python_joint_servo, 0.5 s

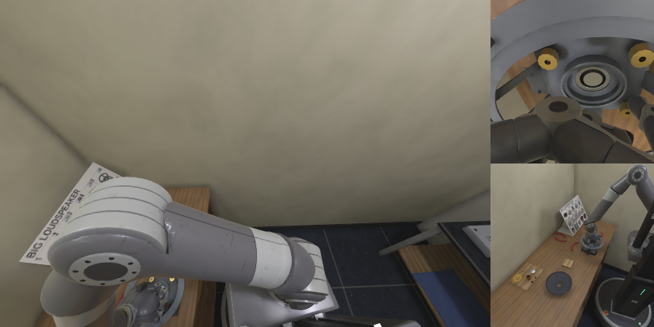R joints -74 40 23 115 -62 60 44, 128 436 79, 35 -18 -92, 34 94 -6, 19, tips 0 30 123, 30 -53 61, 0 73 182, -30 -55 58. Torso joints 818. Base. Camera 15 142 864, 64 -13 -75, -20 -98 0
arm.servo_j([-1.296, 0.706, 0.395, 1.999, -1.087, 1.046, 0.764])
arm.gripper.move(0.019)
arm.move_thumb(0.000, 0.030, 0.123)
arm.move_index(0.030, -0.053, 0.061)
arm.move_middle(0.000, 0.073, 0.182)
arm.move_ring(-0.030, -0.055, 0.058)
torso.move(0.818)
base.move(0.000, 0.000, 0.000)

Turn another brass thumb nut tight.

arm.servo_j([-1.264, 0.692, 0.375, 2.060, -1.106, 0.978, 0.793])
arm.move_thumb(0.000, 0.029, 0.122)
arm.move_index(0.030, -0.052, 0.060)
arm.move_ring(-0.030, -0.054, 0.058)
base.move(0.000, 0.000, 0.002)
